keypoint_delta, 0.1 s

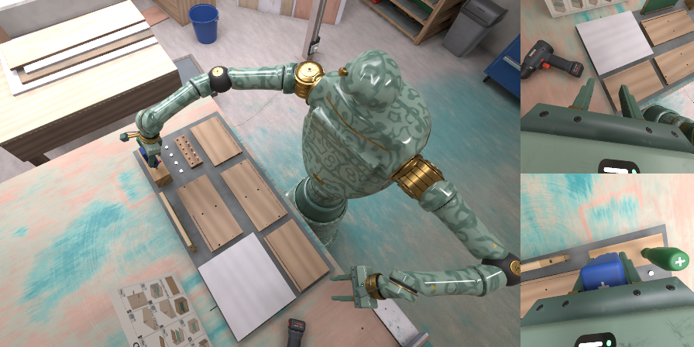R -414 1011 565, -28 94 -19, -54 1 84, 42. L 269 937 75, -64 77 2, 3 -1 100, 45. Base. Camera 1183, 3 89 45, 100 -4 0

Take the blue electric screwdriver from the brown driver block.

R501484500492500511503498494 L500500500 B500500500
